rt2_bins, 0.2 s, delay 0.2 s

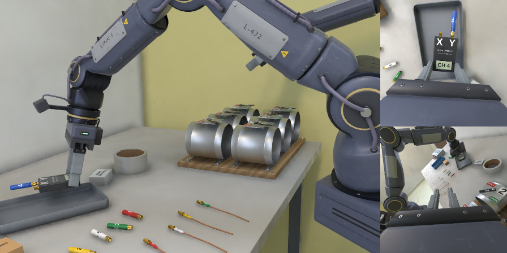R 450 156 288, -37 85 -38, 86 15 -49, 22. L 434 630 66, 0 24 -97, 100 -2 -1, 53. Camera -397 713 342, 90 -39 -21, -41 -91 -3

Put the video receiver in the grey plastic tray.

0 128 128 128 128 128 128 205 128 127 120 130 128 128 155
